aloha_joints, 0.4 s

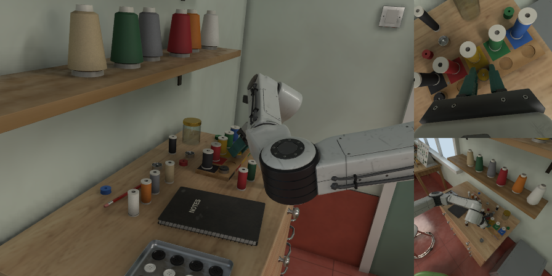R joints 13 72 80 103 -46 -82 128, 590 -522 883, 30 -50 -82, -86 -51 0, 28. Torso joints 337. Base. Camera 975 344 1281, -29 -88 -36, -96 29 7
[0.223, 1.249, 1.389, 1.799, -0.804, -1.428, 2.241, 0.30, 0.337, 0.000, 0.000, 0.000]

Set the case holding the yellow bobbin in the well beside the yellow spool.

[0.223, 1.247, 1.388, 1.791, -0.814, -1.427, 2.246, 0.46, 0.337, 0.000, 0.000, 0.000]
